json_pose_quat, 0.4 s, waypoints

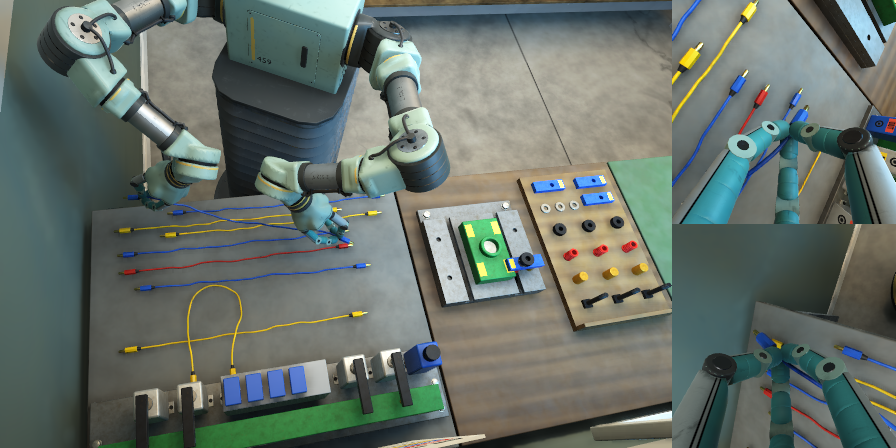R 464 -187 115, 10 -57 -82, -11 81 -57, 1, tips 0 -10 145, 8 0 149, -8 0 149. L 403 237 110, -6 57 -82, -8 82 57, 4, tips 0 15 144, 6 1 149, -9 1 149. Base. Camera 882 246 1134, -44 -1 -90, -29 95 13
{"right": {"position": [0.464, -0.187, 0.115], "rotation": [0.031, -0.066, 0.951, -0.300], "gripper": 0.001, "thumb": [0.000, -0.010, 0.145], "index": [0.008, 0.000, 0.149], "middle": [-0.008, 0.000, 0.149]}, "left": {"position": [0.403, 0.237, 0.110], "rotation": [0.016, 0.050, -0.953, -0.299], "gripper": 0.004, "thumb": [0.000, 0.015, 0.144], "index": [0.006, 0.001, 0.149], "middle": [-0.009, 0.001, 0.149]}, "base": [0.000, 0.000, 0.000]}

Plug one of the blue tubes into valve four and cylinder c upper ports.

{"right": {"position": [0.545, -0.156, 0.145], "rotation": [0.049, -0.147, 0.946, -0.284], "gripper": 0.000, "thumb": [0.000, -0.008, 0.144], "index": [-0.006, -0.004, 0.142], "middle": [0.005, -0.003, 0.141]}, "left": {"position": [0.426, 0.226, 0.130], "rotation": [-0.013, -0.052, -0.958, -0.280], "thumb": [0.000, 0.015, 0.145], "index": [-0.008, 0.004, 0.142], "middle": [0.005, 0.003, 0.142]}}
